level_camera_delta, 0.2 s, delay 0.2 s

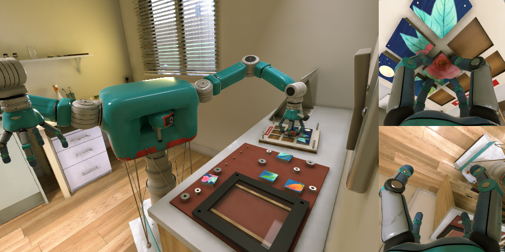R -445 239 469, 0 100 0, 87 0 49, 120, tips 0 -67 123, 66 0 123, 0 66 123, -66 0 123. L 477 440 882, 1 100 -1, -57 0 -82, 45, tips 0 30 123, 29 0 123, 0 -29 123, -29 0 122. Base. Camera 472, -3 38 92, 100 8 0

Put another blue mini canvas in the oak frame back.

R500500500500500500501t500500500i500500500m500500500r500500500 L478501509500500501485t500489497i484500494m500516495r515500495
